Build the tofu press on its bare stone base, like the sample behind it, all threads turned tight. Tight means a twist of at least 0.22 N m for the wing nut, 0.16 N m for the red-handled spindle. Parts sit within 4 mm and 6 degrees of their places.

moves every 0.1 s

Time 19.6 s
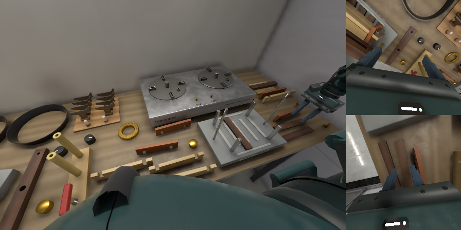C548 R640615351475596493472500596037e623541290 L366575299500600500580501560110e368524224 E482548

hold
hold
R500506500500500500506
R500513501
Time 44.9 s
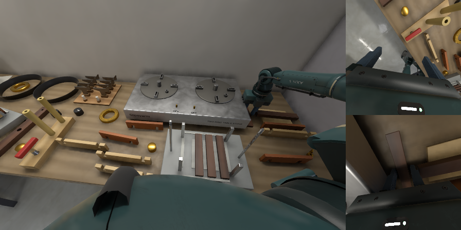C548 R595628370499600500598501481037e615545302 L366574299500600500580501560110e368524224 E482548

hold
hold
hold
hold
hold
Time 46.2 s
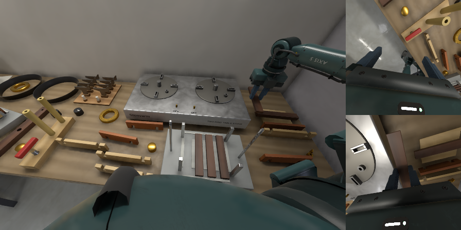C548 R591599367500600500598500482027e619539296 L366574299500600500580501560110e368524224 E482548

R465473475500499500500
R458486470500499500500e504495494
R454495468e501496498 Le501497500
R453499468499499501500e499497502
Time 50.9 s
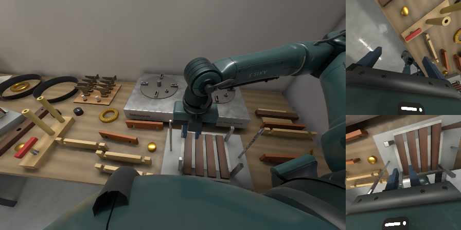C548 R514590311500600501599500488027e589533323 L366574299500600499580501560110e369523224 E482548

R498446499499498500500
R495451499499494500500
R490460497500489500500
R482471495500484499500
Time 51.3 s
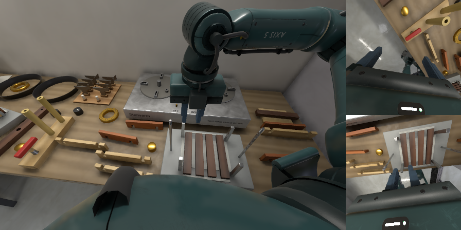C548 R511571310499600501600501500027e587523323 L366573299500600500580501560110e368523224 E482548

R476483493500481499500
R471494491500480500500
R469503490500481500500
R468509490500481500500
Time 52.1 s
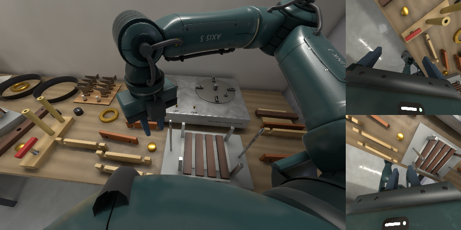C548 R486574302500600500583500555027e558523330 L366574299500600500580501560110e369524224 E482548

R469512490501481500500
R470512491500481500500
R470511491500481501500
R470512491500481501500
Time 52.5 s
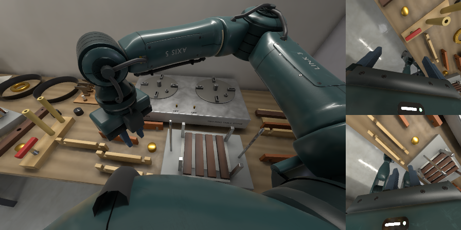C548 R473579298500600500564500576027e543525330 L366574299500600499580501560110e369523224 E482548

R471514491500481501500
R473517492500480500500
R476521493500480500500
R479525493500481501500
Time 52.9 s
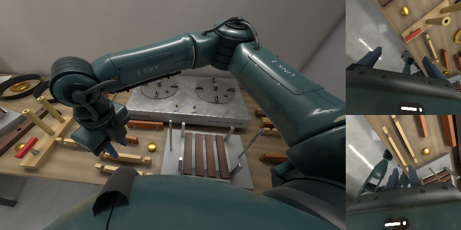C548 R462587295500600500540500592027e531530328 L366574299500600500580501560110e369523224 E482548

R483529494500482501500
R488532496500482500500
R492537498500486500500
R496542500
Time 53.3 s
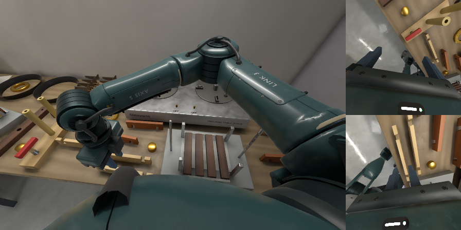C548 R457602293500600499518501598027e525538327 L366574299500600500580501560110e369523224 E482548

R499538500
R500526500
R500514500
R500506500
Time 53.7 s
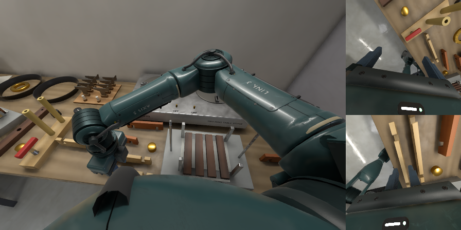C548 R457612293500600500518500598027e524544326 L366574299500600500580501560110e369523224 E482548

hold
hold
R500500500
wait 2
R500505499
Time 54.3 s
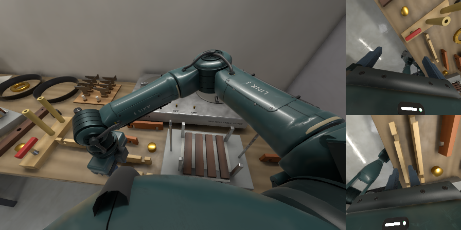C548 R457612293499600500518501598027e524544326 L366574299500600500580501560110e369523224 E482548

R500512499500499500500
R500520499
R500525500
R500523499
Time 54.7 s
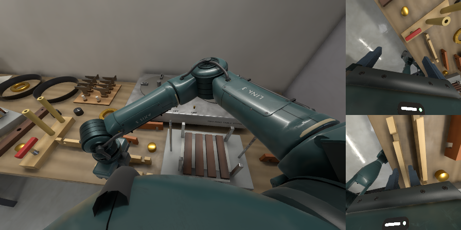C548 R457621293500600500517501598027e524548325 L366574299500600500580501560110e369523224 E482548

R500516500
R500508500
R500502500
hold
R500499500500500500473
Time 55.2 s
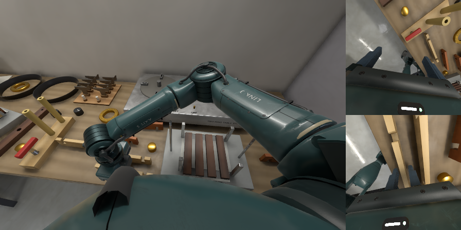C548 R457624292499600500517501598027e523551325 L366574299500600500580501560110e369523224 E482548

hold
hold
R500500500
hold
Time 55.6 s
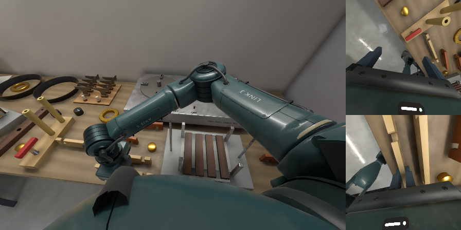C548 R457624292500600500518501598011e523551325 L366574299500600500580501560110e369523224 E482548

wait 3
R500494500
R500486500
R500472500
R500460500
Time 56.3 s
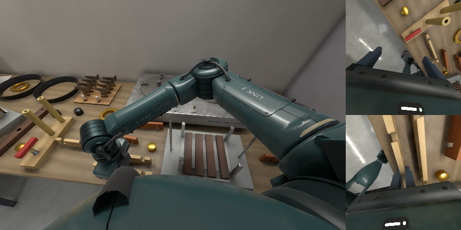C548 R457618292499600500518501598011e524548325 L366574299500600500580501560110e369523224 E482548

R500451500
R500446500
R500443500
R501443500
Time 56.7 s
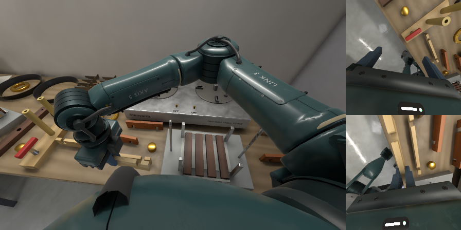C548 R457595293499600500517500598011e525536327 L366574299500600500580501560110e369523224 E482548

R505445502
R512448504
R524455510500499500500
R537466515
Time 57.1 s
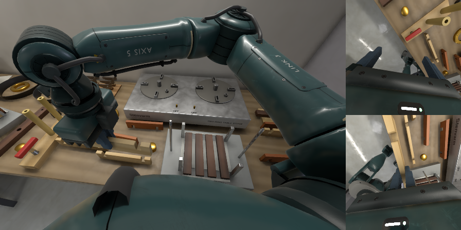C548 R463573295499600500517500599011e531525327 L367574299500600500580500560110e369523224 E482548

R546479518
R550489520500499499500
R552493521
R553495521499499499500
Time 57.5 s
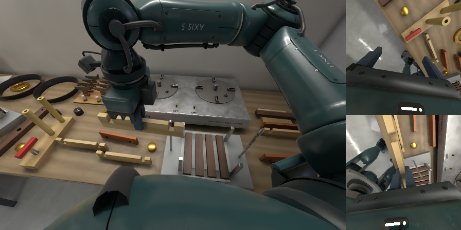C548 R483567303499600500515500599011e553523330 L366574299500600500580500560110e369523224 E482548

R553496521499499500500
R553496521500499500500
R552495521e559503485
R552496521500499499500
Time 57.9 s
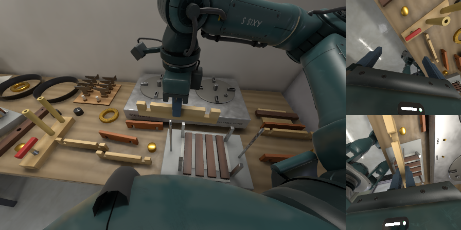C548 R505565312499600500514500599011e579526327 L366574299500600500580500560110e368523224 E482548

R552499521500498499500
R551505520
R543519517
R533534513500499500500
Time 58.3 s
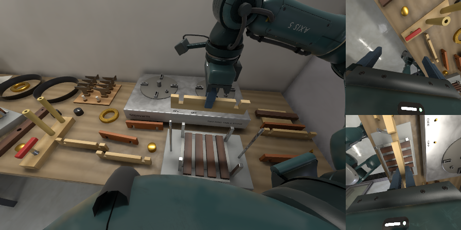C548 R526568321499600500512500599011e600532316 L366574299500600500580500560110e368523224 E482548

R519546508
R508553503
R501556501
R500555500
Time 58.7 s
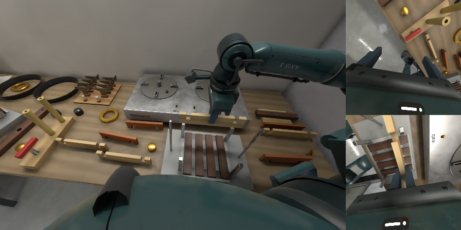C548 R532589323499600500511500599011e606541311 L366574299500600500580501560110e369523224 E482548

R500551500e501514498
R500544500
R500531500
R500520500
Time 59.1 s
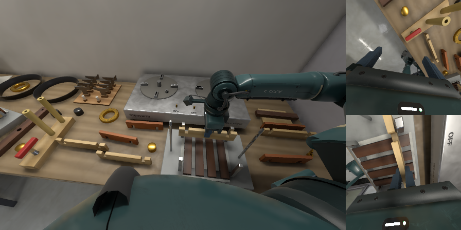C548 R532608323499600500512500599011e607547310 L366574299500600500580501560110e369523224 E482548

R499509500
R500503500
R500500500
R500500500
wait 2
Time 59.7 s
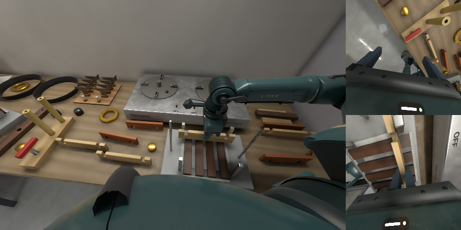C548 R531611323499600500512500599011e606548311 L366574299500600500580501560110e369523224 E482548

hold
R500500501500500499500
R500501502
R500503501
R500504500
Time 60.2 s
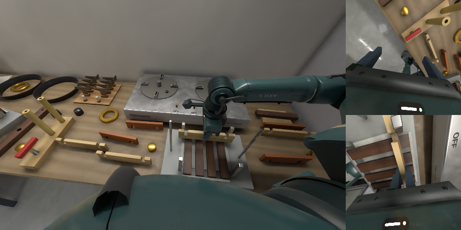C548 R531611323500600500512500599011e606548311 L366574299500600500580501560110e369523224 E482548

R500504500
R500504500
R500503500
hold
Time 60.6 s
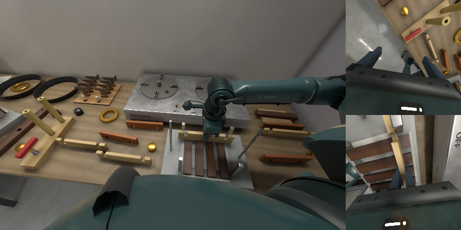C548 R531613324500600500512500599011e606548311 L366574299500600500580501560110e369523224 E482548

hold
R500501500500500500510
R500501500500500500507
hold
hold
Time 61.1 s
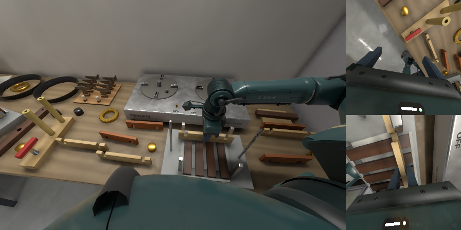C548 R531613323500600500512500599018e606549311 L366574299500600500580501560110e369523224 E482548

R500497500
R500491500
R501480501500501500500
R501468501
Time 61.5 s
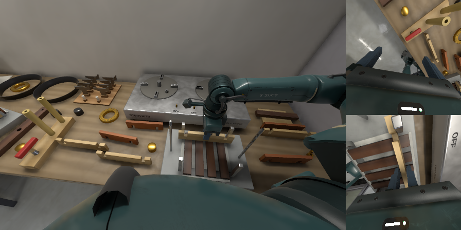C548 R532609324500600500512500599018e606547311 L366574299500600500580501560110e369523224 E482548

R505459503500505500500
R511457507499512500500
R520462513499517500500
R529471519500519500500
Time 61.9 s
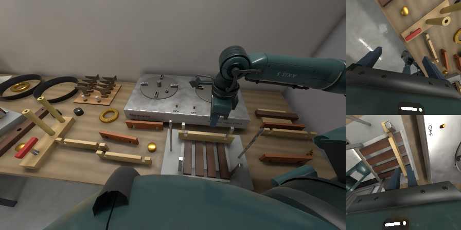C548 R536592327500600500527501596018e610541308 L366574299500600500580501560110e369523224 E482548

R535480523500519500500
R538487525500519500500
R539491526500519499500
R539493526500519499500
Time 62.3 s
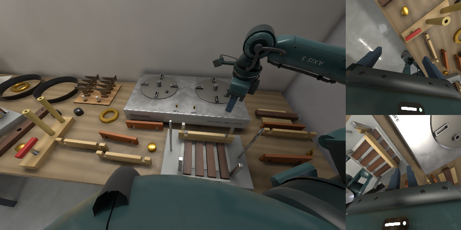C548 R552585337499600500553501585018e617539299 L366574299500600500580501560110e368523224 E482548

R540494526500519500500
R540494526500519500500
R540494526500519499500
R539493526501518499500
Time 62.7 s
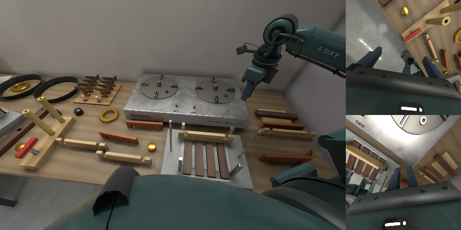C548 R569582348499600499575501567018e620539294 L366574299500600500580501560110e368523224 E482548

R539493526501518500500
R539493526500519500500
R540494526500519499500
R539494526500519499500e497496505 Le500500501
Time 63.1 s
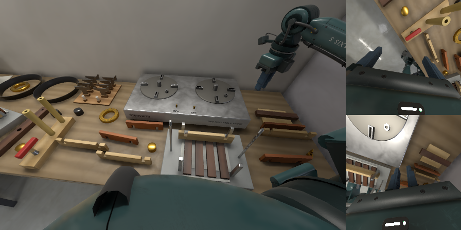C548 R586579359499600499590501544018e620539294 L366574299500600500580501560110e368523224 E482548

R539493526501519500500
R539493526501519500500
R539494526500519499500
R539493527500519499500
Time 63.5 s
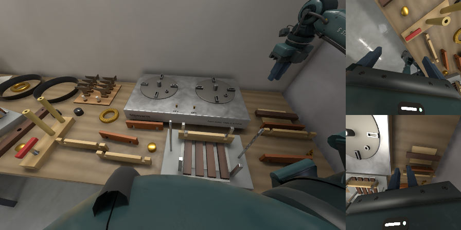C548 R603577371499600499599501516018e617537298 L366574299500600500580501560110e368524224 E482548

R537493525501517499500
R534494523501516499500
R527495518500513499500
R517497513500508499500
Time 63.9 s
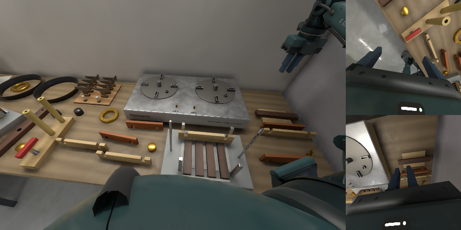C548 R617574380499600499600501493018e611535307 L366574299500600500580501560110e368524224 E482548

R509499507501504499500
R504499503
hold
R499500501500500500500
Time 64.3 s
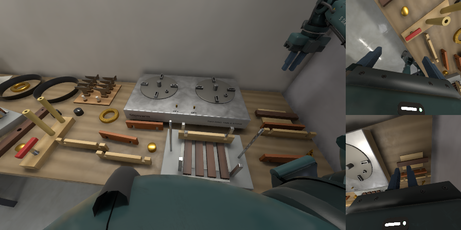C548 R619574382499600500599501489018e609535309 L366574299500600500580501560110e368524224 E482548

hold
hold
Re501495498
hold
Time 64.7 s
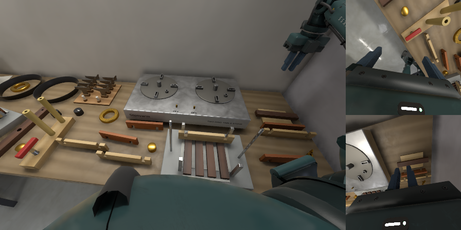C548 R619574382499600500599501489018e609534309 L366574299500600500580501560110e368524224 E482548

Re501491497
hold
R501500499e501492498
Re501491497
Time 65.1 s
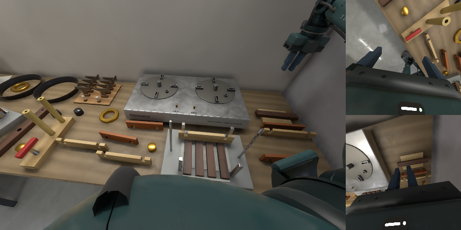C548 R619574382499600500599501489018e609531308 L366574299500600500580501560110e369524224 E482548

R500500500
Re499491500
hold
hold
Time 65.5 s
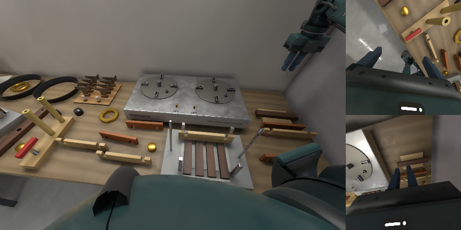C548 R619574382500600500599500489018e609527307 L366574299500600500580501560110e369524224 E482548

hold
hold
R495501498500499500509
R488502495500497500500e507498492
R477502489500494500500
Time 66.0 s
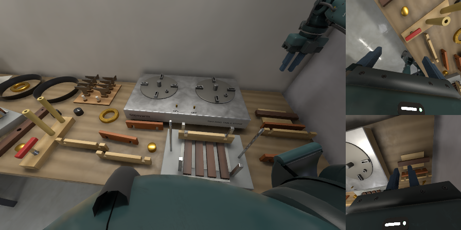C548 R617574381500600500600500491027e610527306 L366574299500600500580501560110e368524224 E482548

R467503485500491500500
R458505481500489500500
R453505479500488501500
R451505478499488501500
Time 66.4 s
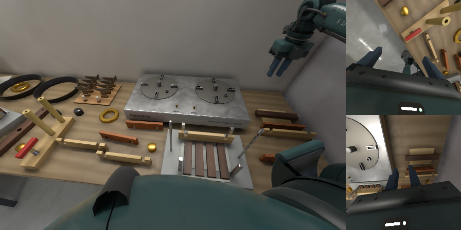C548 R600576373500600500600500506027e616529299 L366574299500600499580501560110e368524224 E482548

R451505478499487500500
R450506478500487500500
R450505478500487501500e500497499
R450505478499487501500
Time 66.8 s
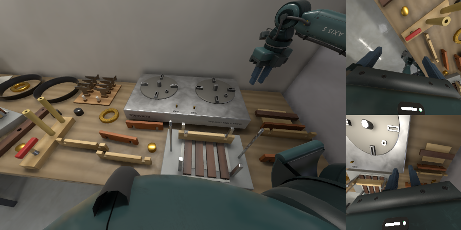C548 R580578364500600500597500525027e617530298 L366574299500600499580501560110e368524224 E482548

R450505478499487500500
R450506478500487500500
R451505478500488501500
R451504479500488501500
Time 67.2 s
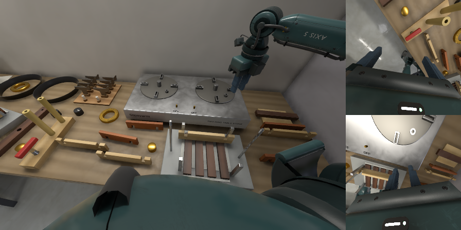C548 R558580354500600500591500542027e614528302 L366574299500600500580501560110e368524224 E482548

R450505479499487500500e483490518
R450506478499487500500e479489520
R451505478500488501500e475490521
R451505478500488501500
